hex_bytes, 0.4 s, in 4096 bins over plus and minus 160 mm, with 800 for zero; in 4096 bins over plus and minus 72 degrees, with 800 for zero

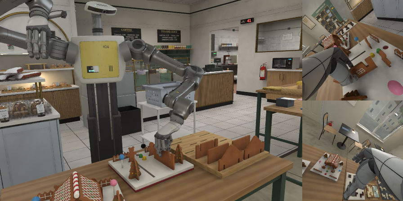R -387 -25 822, 0 100 0, 23 0 -97, 104, tips 9 -10 133, 25 112 135, 7 113 135, -11 113 131. L 40 424 940, -3 100 -4, 82 4 57, 9, tips 16 -33 134, 17 -67 135, 7 -49 72, -11 -44 65. Base. Camera 1298, -1 19 98, 100 4 0

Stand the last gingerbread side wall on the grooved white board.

8008008008008008000008008008008008008008008008008008008008067FB736800800800EAA80080080080080080080181E84980180282C800800800
